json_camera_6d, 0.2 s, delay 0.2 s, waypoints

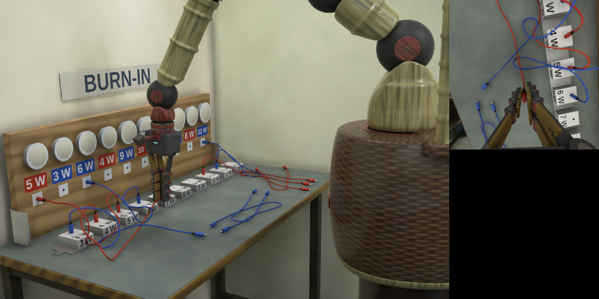R -171 124 1439, -2 97 23, -77 -16 61, 10. Base. Camera 1309, -3 -98 -22
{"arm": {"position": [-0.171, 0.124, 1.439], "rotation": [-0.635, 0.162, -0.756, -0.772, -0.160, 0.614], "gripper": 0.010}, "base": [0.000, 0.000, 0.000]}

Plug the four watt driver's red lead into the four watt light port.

{"arm": {"position": [-0.194, 0.061, 1.463], "rotation": [-0.259, 0.022, -0.966, -0.947, -0.204, 0.249], "gripper": 0.000}, "base": [0.001, 0.000, 0.000]}
